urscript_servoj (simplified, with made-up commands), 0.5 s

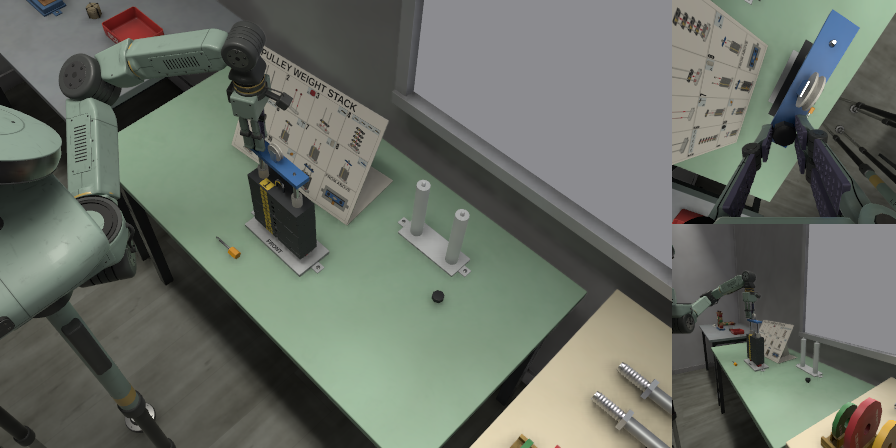R joints -60 110 62 107 61 109 6, 628 6 340, 0 0 -100, -89 -46 -1, 28. Torso joints 614. Base. Camera 82 -828 1418, 39 42 -82, 72 -69 -1
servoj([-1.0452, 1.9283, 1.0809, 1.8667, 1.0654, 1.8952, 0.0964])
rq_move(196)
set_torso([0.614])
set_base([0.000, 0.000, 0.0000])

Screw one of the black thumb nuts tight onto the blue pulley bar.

servoj([-1.0426, 1.9104, 1.0696, 1.8695, 1.0710, 1.9062, 1.2487])
rq_move(255)
set_base([0.000, 0.000, 0.0003])
